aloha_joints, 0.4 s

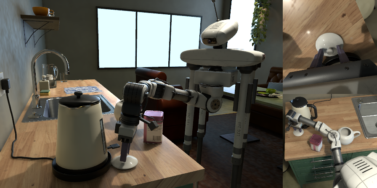R joints 39 105 -90 63 -84 96 -93, 883 -102 39, 6 -12 -99, 90 45 0, 42. Torso joints 636. Camera 1408 317 400, -81 -55 -21, -56 83 2
[0.686, 1.837, -1.572, 1.106, -1.472, 1.682, -1.615, 0.39, 0.636]

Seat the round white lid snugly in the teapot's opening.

[0.683, 1.838, -1.574, 1.104, -1.473, 1.684, -1.615, 0.03, 0.636]
